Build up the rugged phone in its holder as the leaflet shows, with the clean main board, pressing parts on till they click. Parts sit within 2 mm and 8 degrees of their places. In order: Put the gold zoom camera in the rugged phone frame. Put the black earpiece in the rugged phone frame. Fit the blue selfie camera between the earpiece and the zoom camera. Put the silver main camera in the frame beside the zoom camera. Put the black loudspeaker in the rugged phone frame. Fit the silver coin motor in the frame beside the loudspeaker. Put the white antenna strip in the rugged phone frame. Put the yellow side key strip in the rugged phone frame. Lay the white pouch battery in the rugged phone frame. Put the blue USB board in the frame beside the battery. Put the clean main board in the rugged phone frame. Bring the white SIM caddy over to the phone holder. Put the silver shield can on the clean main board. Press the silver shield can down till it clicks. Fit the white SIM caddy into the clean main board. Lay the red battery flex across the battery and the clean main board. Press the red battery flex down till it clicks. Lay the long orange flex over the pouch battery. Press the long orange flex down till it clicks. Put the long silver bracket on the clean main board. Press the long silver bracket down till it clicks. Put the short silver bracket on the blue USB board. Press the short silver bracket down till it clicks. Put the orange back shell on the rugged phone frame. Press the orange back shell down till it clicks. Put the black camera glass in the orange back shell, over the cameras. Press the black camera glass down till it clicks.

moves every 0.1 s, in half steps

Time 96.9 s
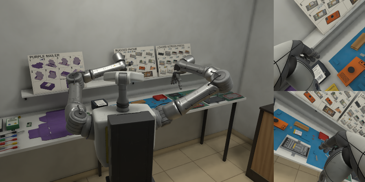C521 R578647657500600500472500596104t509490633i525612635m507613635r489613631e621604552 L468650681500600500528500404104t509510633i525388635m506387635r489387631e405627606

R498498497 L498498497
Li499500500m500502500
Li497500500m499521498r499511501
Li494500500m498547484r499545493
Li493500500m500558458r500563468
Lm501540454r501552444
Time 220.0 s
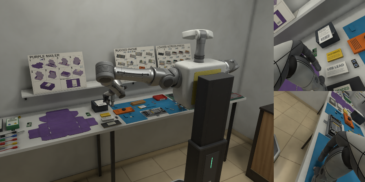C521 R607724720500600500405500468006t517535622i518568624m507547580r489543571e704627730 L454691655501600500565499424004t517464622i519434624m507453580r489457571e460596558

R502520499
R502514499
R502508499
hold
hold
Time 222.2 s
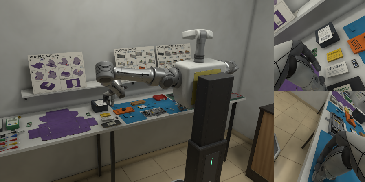C521 R607727720500600500405500468000t518543622i519563623m507547574r489544565e704630730 L454691655501600500565500424004t517464622i519434624m507453580r489457571e460596558

R501470497500502500500
R489458495500512500500
R471458488500528500500
R450462483500546500500 L503498498
R436470480501558502500
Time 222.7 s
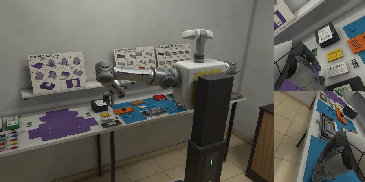C521 R601718718501600499401501486000t518543622i519563623m507547573r489544564e707635727 L454691655501600500566500424004t517464622i519434624m507453580r489457571e460596558

R428478478501566502500
R428484478503568501500t500503499r500500501
R426486479503568501500t500504499m500501500r500501500e422626477
R425488478503568501500t500504499i501497499m500501499r500501499e401620477
R425490478503568501500t500504498i501496498m500501498r500501498e382616471
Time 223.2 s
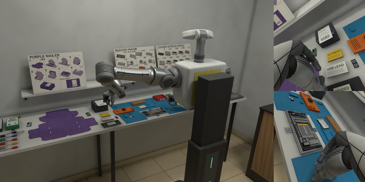C521 R582714713500600499410501545000t519544622i519563623m507548572r489545564e691667720 L455691655501600500566500424004t517464622i519434624m507453580r489457571e460596558

R426492475503568501500t500504498i501495498e366608465
R430494474503564501500t500504498m500500498r500500499e362590462
R438496479502558499500t500504499r500500499e372568463
R450498483502546499500t500504499
R465498487502534499500
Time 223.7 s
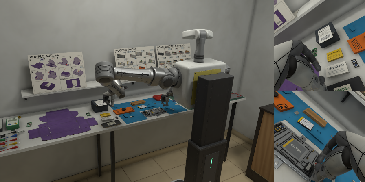C521 R565712708499600499446500584000t519544622i519562623m507548570r489546562e661688711 L454691655501600500566499424004t517464622i519434624m507453580r489457571e460596558

R480500492502520499500
R492500496
R498498497502502499500t500503499i500497499
R502498499t500503499i500498499m500500502r500500501
Rt500503499r500499502
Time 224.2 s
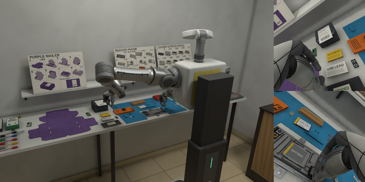C521 R562712707500600500455500589000t519544622i519562624m507548570r489546562e654690708 L455691655501600500565500424004t517464622i519434624m507453580r489457571e460596558

R501506497t500502499m500500503
R495516496t500502499
R491526494
R491532494
R497534495
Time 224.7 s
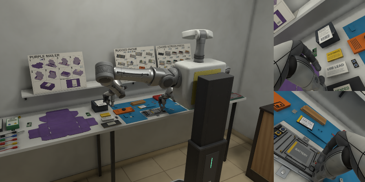C521 R560718706501600500454500589000t519545622i519562624m507548573r489545564e653691706 L454691655501600500566500424004t517464622i519434624m507453580r489457571e460596558

R501530497e508502497
R503524501
R503516501
R503510501
R501504502i500498500r500500501
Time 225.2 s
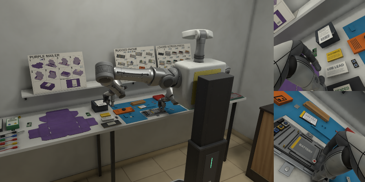C521 R559724706500600500455500589000t519546621i519561623m507548573r489545564e655692705 L454691655501600500565500424004t517464622i519434624m507453580r489457571e460596558

R498500501i500498500
Rt500500501i500499501m500499507r500499507
Ri500496501
Rm500500506
Rt500501500i500499499
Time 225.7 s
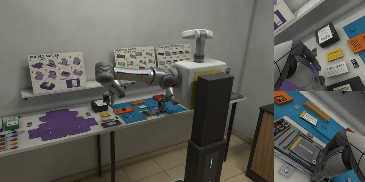C521 R559724707500600500455500589000t519545623i519559625m507546579r489544571e655692705 L454691655501600500565499424004t517464622i519434624m507453580r489457571e460596558

Rt501504499i501496498m500501499r500500499
Rm500500497r500500497
Ri500497499
Rt500499499i500500499m500499500r500500499
Rt499493499i499505499m500500502r500500502
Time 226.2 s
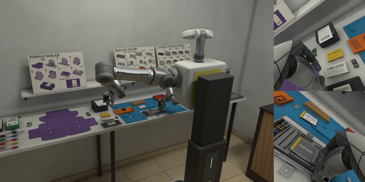C521 R559724707500600500454500589000t519546623i519559624m507547578r489544569e655692705 L454691655501600500565499424004t517464622i519434624m507453580r489457571e460596558

Rt498491500i499506500r500500503
Rm500501502
hold
hold
Ri500501500
R502494499i500502500
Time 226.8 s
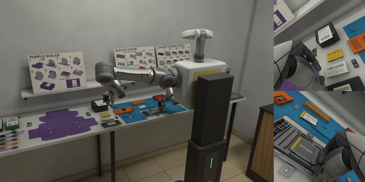C521 R559724707500600500454500589003t517537623i519564624m507547580r489544571e655692705 L454691655501600500565500424004t517464622i519434624m507453580r489457571e460596558

R503486501
R506472501i500501500
R513458501
R519452504i500499500
R522458507
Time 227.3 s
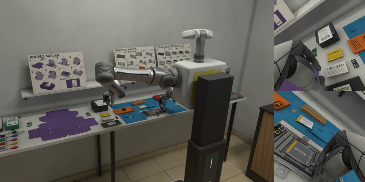C521 R561716707500600500455500589004t517537623i519566624m507548580r489544571e655691707 L454691655501600500565499424004t517464622i519434624m507453580r489457571e460596558

R519472507
R511486502
Re500494507
hold
hold
